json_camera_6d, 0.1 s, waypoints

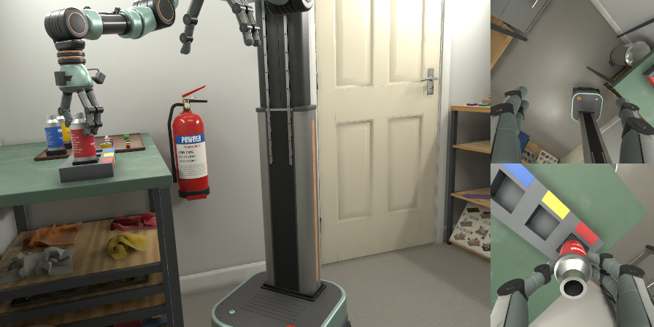R -388 -83 945, 6 98 19, 87 4 -49, 41, tips 0 -30 145, 12 28 146, -12 30 147. L -51 -218 716, 6 98 20, -84 -6 54, 126, tips 0 75 145, 12 -74 147, -12 -74 147. Base. Camera 1058, -6 -98 -20
{"right": {"position": [-0.388, -0.083, 0.945], "rotation": [0.484, -0.197, 0.853, 0.873, 0.037, -0.487], "gripper": 0.041, "thumb": [0.000, -0.030, 0.145], "index": [0.012, 0.028, 0.146], "middle": [-0.012, 0.030, 0.147]}, "left": {"position": [-0.051, -0.218, 0.716], "rotation": [-0.543, 0.199, -0.816, -0.838, -0.057, 0.543], "gripper": 0.126, "thumb": [0.000, 0.075, 0.145], "index": [0.012, -0.074, 0.147], "middle": [-0.012, -0.074, 0.147]}, "base": [0.000, 0.000, 0.000]}

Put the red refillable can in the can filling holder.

{"right": {"position": [-0.387, -0.079, 0.947], "rotation": [0.476, -0.203, 0.856, 0.877, 0.039, -0.479], "gripper": 0.027, "thumb": [0.000, -0.015, 0.142], "index": [0.012, 0.016, 0.144], "middle": [-0.012, 0.016, 0.144]}, "left": {"position": [-0.051, -0.219, 0.717], "rotation": [-0.543, 0.198, -0.816, -0.838, -0.057, 0.543], "gripper": 0.126, "thumb": [0.000, 0.075, 0.145], "index": [0.012, -0.074, 0.147], "middle": [-0.012, -0.074, 0.147]}, "base": [0.000, 0.000, 0.000]}
